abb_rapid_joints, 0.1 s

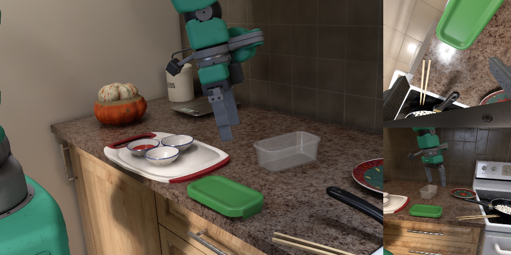R joints 30 5 -11 28 17 15 15, 443 -223 1103, 7 -19 -98, 75 66 -8, 110. Torso joints 402. Camera -79 -820 1359, 56 77 -30, 79 -61 -8
MoveAbsJ [29.5,4.6,-10.7,28.2,16.8,15.1,14.6], vmax, fine, tool0;
g_MoveTo 110.0;
Set_torso [401.8];

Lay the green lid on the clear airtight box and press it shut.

MoveAbsJ [26.5,4.8,-13.7,29.1,22.6,13.8,24.1], vmax, fine, tool0;
